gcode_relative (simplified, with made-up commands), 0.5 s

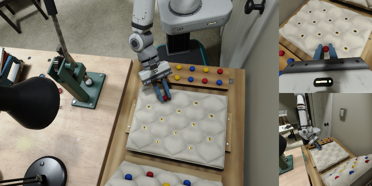R 565 -171 32, 70 24 -68, 32 -95 -1, 20. Camera 888 -179 738, -44 -11 -89, 9 98 -16

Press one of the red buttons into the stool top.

G91 G1 X0.3 Y0.6 Z-14.6 A0.0 B0.0 C0.0 S0.0
